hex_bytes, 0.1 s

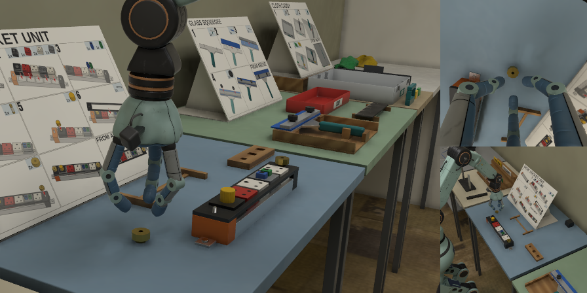R -89 289 747, -4 100 3, -79 -5 61, 36, tips 0 -26 146, 22 13 147, -23 13 147. Base. Camera 1145, 2 26 96, 100 -6 0

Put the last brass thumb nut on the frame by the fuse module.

82280481881280E7CABF6800800800800800800800800800800800800
